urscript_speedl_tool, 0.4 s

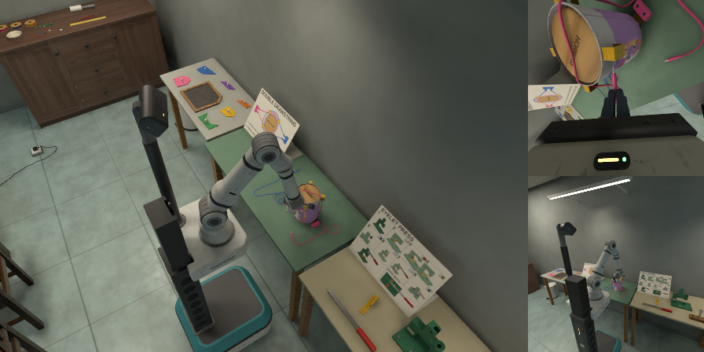R 112 1527 1144, -1 83 55, -21 54 -82, 3. Base. Camera 1718, -1 76 66, 100 2 0

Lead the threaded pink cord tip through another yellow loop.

speedl(in_tool([0.005, 0.017, 0.016, 0.24, 0.14, -0.02]), a=5)
rq_move(255)
set_base([0.000, 0.000, 0.000])
